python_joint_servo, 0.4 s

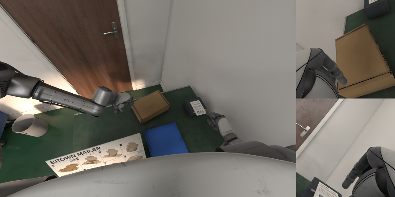R joints -37 31 -7 102 13 21 12, 360 -443 128, 70 8 -71, 70 8 71, 14, tips 15 29 135, 16 72 136, 7 47 80, -11 44 71. L joints 72 46 -118 114 11 -32 80, 493 67 167, -6 7 -100, -59 80 9, 34, tips 13 -16 134, 16 -85 136, 6 -47 80, -11 -44 71. Torso joints 928. Base. Head -9 57. Camera 120 -11 832, 53 -8 -84, -15 -99 0
right.servo_j([-0.653, 0.544, -0.124, 1.785, 0.235, 0.370, 0.207])
right.gripper.move(0.014)
right.move_thumb(0.015, 0.029, 0.135)
right.move_index(0.016, 0.072, 0.136)
right.move_middle(0.007, 0.047, 0.080)
right.move_ring(-0.011, 0.044, 0.071)
left.servo_j([1.258, 0.797, -2.066, 1.987, 0.189, -0.551, 1.393])
left.gripper.move(0.034)
left.move_thumb(0.013, -0.016, 0.134)
left.move_index(0.016, -0.085, 0.136)
left.move_middle(0.006, -0.047, 0.080)
left.move_ring(-0.011, -0.044, 0.071)
torso.move(0.928)
base.move(0.000, 0.000, 0.000)
head.move(-0.150, 1.001)

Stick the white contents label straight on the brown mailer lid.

right.servo_j([-0.573, 0.513, -0.145, 1.670, 0.246, 0.415, 0.182])
right.move_thumb(0.015, 0.029, 0.134)
right.move_ring(-0.011, 0.044, 0.072)
left.servo_j([1.258, 0.798, -2.065, 1.990, 0.186, -0.555, 1.393])
left.move_thumb(0.012, -0.015, 0.134)
left.move_index(0.016, -0.085, 0.135)
head.move(-0.152, 1.001)
